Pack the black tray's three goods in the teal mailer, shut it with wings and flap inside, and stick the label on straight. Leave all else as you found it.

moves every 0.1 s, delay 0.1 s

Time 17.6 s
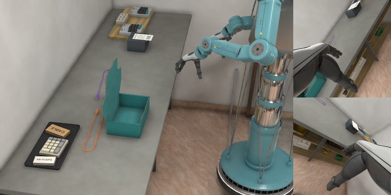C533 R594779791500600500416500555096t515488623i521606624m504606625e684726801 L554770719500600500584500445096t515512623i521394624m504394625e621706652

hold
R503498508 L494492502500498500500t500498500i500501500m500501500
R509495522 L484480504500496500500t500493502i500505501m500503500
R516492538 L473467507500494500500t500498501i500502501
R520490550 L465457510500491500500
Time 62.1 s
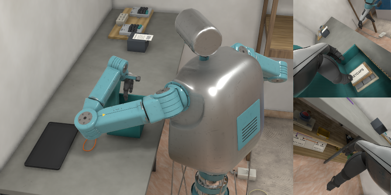C533 R568820734500600500423500564096t515488623i521606624m504606625e656758701 L480763661500600499482499402052t515487624i521419625m504420625e449744578

R500476500e500487495 L501476500e505480499
R500474500e500485496 L501474500e505477500
R500477500e500485497 L500477500e505479499
R500480500e500485497 L500479500e505480499
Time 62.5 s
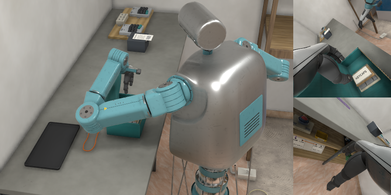C533 R568810734499600501423499564096t515488623i521606624m504606625e657753699 L481753661499600500482499402052t515487624i521419625m504420625e451736578

R500480500e500485498 L500480500e505480498
R500479500e500484498 L500479500e505480498
R500479500e500484498 L500480500e505480498
R500480500e500484498 L500480500e505480499
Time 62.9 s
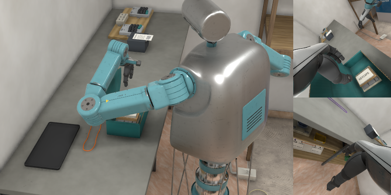C533 R568801734499600501423499564096t515488623i521606624m504606625e657746698 L481744661499600500482499402052t515487624i521419625m504420625e453727577

R500480500e500484498 L500480500e504480499
R500480500e500484498 L499480501e504480499
R500480500e499484498 L500480501e504481499
R500481500e499484498 L500481500e504481499
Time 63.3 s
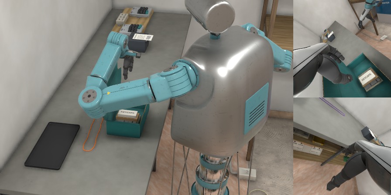C533 R568792734499600501423499564096t515488623i521606624m504606625e657739697 L481735661499600500482499402052t515487624i521419625m504420625e455719577

R500482500e499484498 L500481500e504481499
R501482500e499484498 L500482500e504482499
R500484500e498486497 L499485500500500499500e504484499
R500489500e497489496 L499490500e505488498
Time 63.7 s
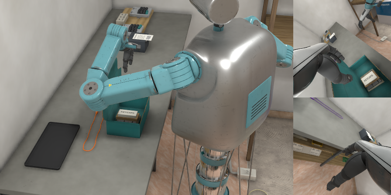C533 R568784734499600501423499564096t515488623i521606624m504606625e656732696 L481727661499600500482499402052t515487624i521419625m504420625e456710577

R500495500499500499500e498495497
hold
R500500500500500500500
hold
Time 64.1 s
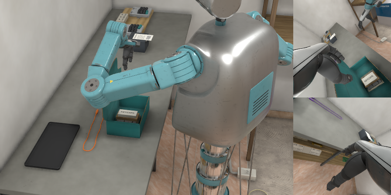C533 R568782734500600500423501564096t515488623i521606624m504606625e656730695 L481725661500600500482500402052t515487624i521419625m504420625e458708576

hold
B500499501
B500496507
B499492518
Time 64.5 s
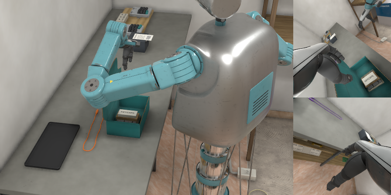C533 R568781734500600500423500563096t515488623i521606624m504606625e656730695 L480724661500600500482500402052t515487624i521419625m504420625e458707576

B498486532
B498480545
B498475555
B498472562
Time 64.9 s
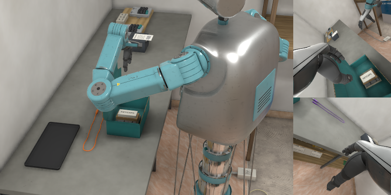C533 R561781737500600500417500556096t515488623i521606624m504606625e652730706 L480724656500600500491500400052t515487624i521419625m504420625e466707569

B498470568
B498468572
B498468573
B498469571
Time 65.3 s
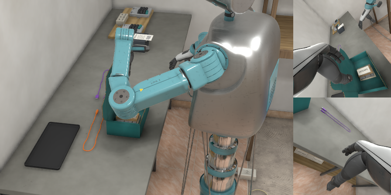C533 R542781742500600500406500535096t515488623i521606624m504606625e635730736 L483724644500600500514500401052t515487624i521419625m504420625e492707555

B498470567
B498473561
B498477552
B498482541
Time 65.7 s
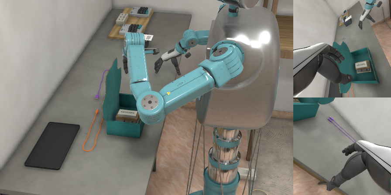C533 R527781742500600500402500518096t515488623i521606624m504606625e622730751 L486724636500600500532500405052t515487624i521419625m504420625e508707550

B498488529
B499494516
hold
hold
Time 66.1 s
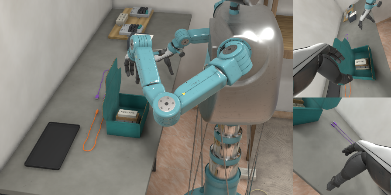C533 R519781741500600500400500508096t515488623i521606624m504606625e613730759 L489724632500600500541500409052t515487624i521419625m504420625e518707548

hold
hold
R494496495506491504500t500502501i500498501m500498500 L503511509500494500500t500498500i500502500m500502500
R487492490512481509500t500507501i500493501m500492500 L506524518500487500500t500495500i500505500m500505500
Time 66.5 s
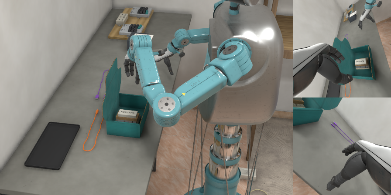C533 R519781741499600501400499507096t515488623i521606624m504606625e613729759 L488725632500600500542500409052t515487624i521419625m504420625e518708549

R484490488514476511500t500511501i500489501m500488500 L509536527500481500500t500495500
R484489489513474512500t500512501i500487500m500488500 L511543533500477500500t500495500i500505500m500505500
R484488490512473513500t500512500i500489500m500488500 L512547537500475500500t500496500i500505500m500504500
R484488490511473513500t500512500i500489500m500488500 L513548538500474501500t500499500i500501500m500501500
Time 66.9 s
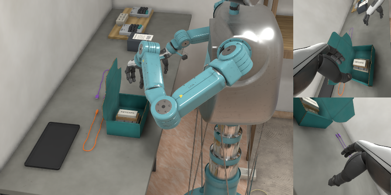C533 R512777737482597516404487474081t515498624i521594625m504595625e611726763 L492738642501600499563499422043t515482624i521424625m504425625e518716556

R485488490511473512500t500511500i500488500m500488500 L513549538500473501500t500491498i500506499m500503499
R485487491511473512500t500512500i500488500m500488500 L513549538501473501500t500499500i500501500m500501500
R485487492510472513500t500501500i500498500m500497500 L512548537501474501500t500493499i500505499m500503499
R485488493509473513500t500507499i500496499m500498499 L511545534500476501500t500502501i500498501m500500501
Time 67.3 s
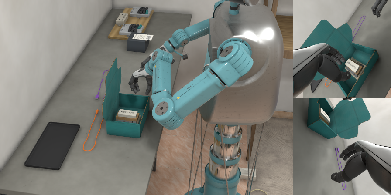C533 R504771732454587519430478432050t515514625i521578625m504579625e601711774 L498762660501600500590499457033t515477624i521429625m504428625e525734581

R487490495506478511500t500499500i500497500m500498500 L508533524500483501500
R490492496504484509500t500504500i500495500m500495500 L506519514500490500500
R492493496503486508500t500504500 L504513509500493500500
R493493496503486508500t500511499i500495500 L503511508500495500500t500501500
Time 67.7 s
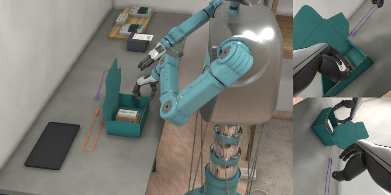C533 R498767730438577511455476414047t515515624i521575625m504577625e594703778 L501773669500600500597500477035t515478624i521428626m504428626e529739591

R492493499503486508500t500501500i500499500 L501507506500497500500
R492494499503487508500t500504500i500497500m500498500
R493494497503486508500t500497500i500502500m500499500
R493494496503484509500e492503499
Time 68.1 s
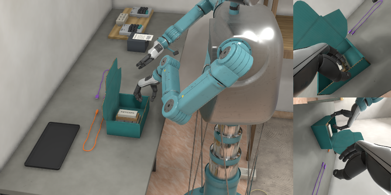C533 R494763728426568499480477405037t515521624i521572625m504574625e585695780 L501777671500600500598500483036t515478624i521427626m504428626e531740594

R489491496503480512500t500498500m500501500
R486490495504477516500
R483488494504475519500
R483488494504475520500
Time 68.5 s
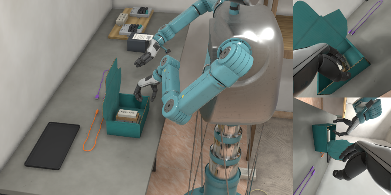C533 R489759726418555481509480402040t515519624i521574625m504574625e582698779 L501776671500600500598500482036t515479624i521427626m504428626e531740594

R484488494503476520500
R484489492503476521500
R484489491503476522500
R484489490503477522500
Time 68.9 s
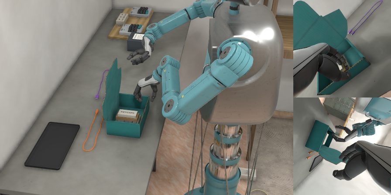C533 R482752722419527449552497415040t515519624i521574625m504575625e568709774 L501776671500600500598500482036t515479624i521427626m504428626e531740594

R484489489503478522500
R485490488504479522500
R486490487505479523500
R486490486506479524500
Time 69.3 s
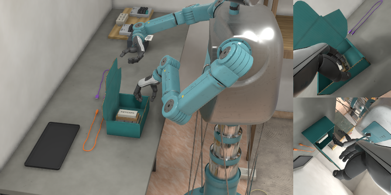C533 R476747716434506425574523437040t515519624i521574625m504575625e553713765 L501776671500600500598500482036t515479624i521427626m504428626e531740594

R486490484507479523500
R487490482509478521500e463486476
R489490480510479520500e466482478
R491491480511480521500
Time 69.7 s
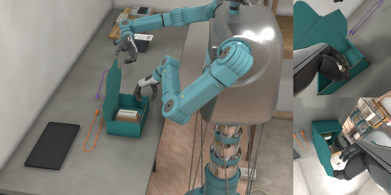C533 R472743709458497409578550463040t515519624i521574625m504575625e541711757 L501776671500600500598500483036t515479624i521427626m504428626e531740594

R494493480512481520500
R495494483511485517500
R497496490506492510500
hold
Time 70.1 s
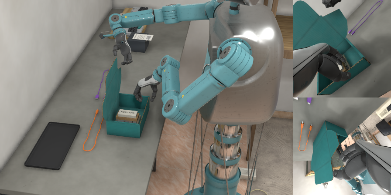C533 R470740701485504401566575493040t515519624i521574625m504575625e532704750 L501777671500600500598500482036t515479624i521427626m504428626e531740594

hold
R500500500500500500500
hold
hold
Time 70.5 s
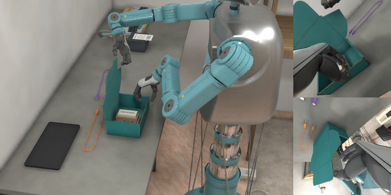C533 R470740700487505401563577496040t515519624i521574625m504575625e531704750 L501776671500600500598500482036t515479624i521427626m504428626e531740594

L500500499
L500501499
hold
hold
Lt500499500i500502500m500502500
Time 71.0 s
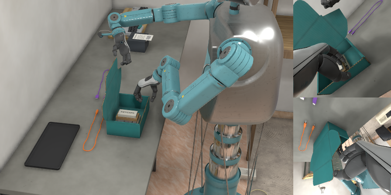C533 R469740700487505401563577496040t515519624i521574625m504575625e531704750 L501777671500600500598500482036t515479624i521427626m504428626e531740594

R500500497 L501505500t500495500i500506500m500506500
R499500494 L501510500i500506500
R499500490 L501514500t500495500i500507500m500506500e501502499
R498500487 L501516500t500496500i500507500m500506500e501502499
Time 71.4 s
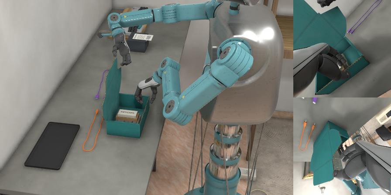C533 R469740697487505401563577496040t515519624i521574625m504575625e531704749 L502780671500600500598500483025t515474624i521434626m504434626e532741594

R497500485 L500517500t500496500i500507500m500506500
R497500484 L500516500t500496500i500507499m500506499
R498500485 L500510500t500496500i500507499m500506499
R498500486 Lt500496500i500506500m500506500
